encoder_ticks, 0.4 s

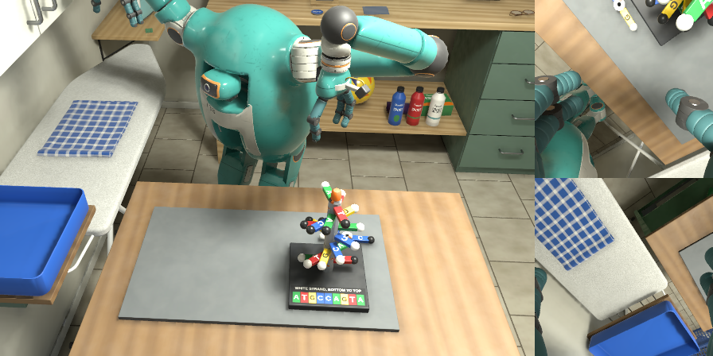R joints -9 147 64 89 -34 108 139, 313 -201 459, 0 0 -100, 0 100 0, 126, tips 0 -75 146, 12 74 147, -12 74 147. L joints 115 113 -70 112 -61 113 21, 299 427 335, 0 0 -100, 99 -17 0, 69, tips 0 44 145, 12 -43 147, -12 -42 147. Torso joints 468. Base. Camera 1139 822 949, -64 -43 -64, -56 83 0
1948,3716,2777,3064,1657,3277,3634,126,0,-75,146,12,74,147,-12,74,147,3352,3335,1253,3324,1356,3336,2287,69,0,44,145,12,-43,147,-12,-42,147,468,0,0,2048

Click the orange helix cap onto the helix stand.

done
